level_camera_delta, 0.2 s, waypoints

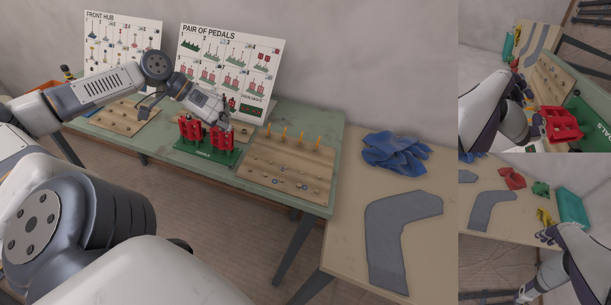R 575 281 -151, 0 100 0, 74 0 68, 96, tips 15 -12 123, 21 106 124, 4 106 125, -13 107 122, -28 104 102. L -26 405 489, 36 87 32, -79 10 61, 16, tips 17 -26 106, 17 -69 108, 6 -44 74, -10 -40 66, -22 -39 60. Base. Head 47 46. Camera 535, 0 72 70, 100 0 0

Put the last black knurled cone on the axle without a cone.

R500500500t500500500 L530580475516458487501t500500500i500500500m500500499r500499500l501500498 B500500500
